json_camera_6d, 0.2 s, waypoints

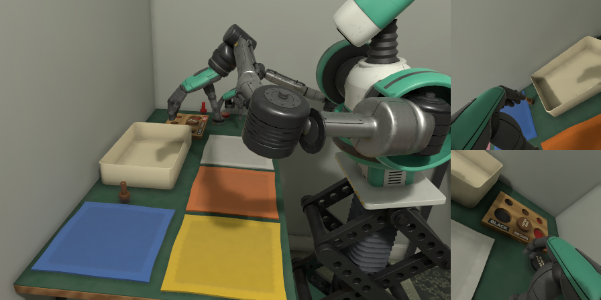R 18 -139 1415, -3 90 44, -95 -17 28, 73, tips 15 3 124, 24 91 125, 6 91 125, -10 40 66, -22 39 59. L -78 -93 900, -4 90 44, 100 5 0, 96, tips 15 12 123, 21 -106 124, 4 -106 125, -13 -107 122, -28 -104 102. Base. Camera 557, 4 -90 -44
{"right": {"position": [0.018, -0.139, 1.415], "rotation": [-0.322, 0.408, -0.854, -0.946, -0.169, 0.276], "gripper": 0.073, "thumb": [0.015, 0.003, 0.124], "index": [0.024, 0.091, 0.125], "middle": [0.006, 0.091, 0.125], "ring": [-0.010, 0.040, 0.066], "little": [-0.022, 0.039, 0.059]}, "left": {"position": [-0.078, -0.093, 0.900], "rotation": [0.025, -0.436, 0.900, 0.999, 0.049, -0.004], "gripper": 0.096, "thumb": [0.015, 0.012, 0.123], "index": [0.021, -0.106, 0.124], "middle": [0.004, -0.106, 0.125], "ring": [-0.013, -0.107, 0.122], "little": [-0.028, -0.104, 0.102]}, "base": [0.000, 0.000, 0.000]}

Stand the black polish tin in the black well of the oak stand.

{"right": {"position": [0.008, -0.148, 1.432], "rotation": [-0.319, 0.403, -0.858, -0.947, -0.169, 0.273], "gripper": 0.073, "thumb": [0.014, 0.004, 0.124], "index": [0.024, 0.091, 0.125], "middle": [0.006, 0.092, 0.125], "ring": [-0.010, 0.041, 0.065], "little": [-0.022, 0.039, 0.059]}, "left": {"position": [-0.078, -0.093, 0.900], "rotation": [0.025, -0.436, 0.900, 0.999, 0.049, -0.004], "gripper": 0.096, "thumb": [0.015, 0.012, 0.123], "index": [0.021, -0.106, 0.124], "middle": [0.004, -0.106, 0.125], "ring": [-0.013, -0.107, 0.122], "little": [-0.028, -0.104, 0.102]}, "base": [0.000, 0.000, 0.000]}
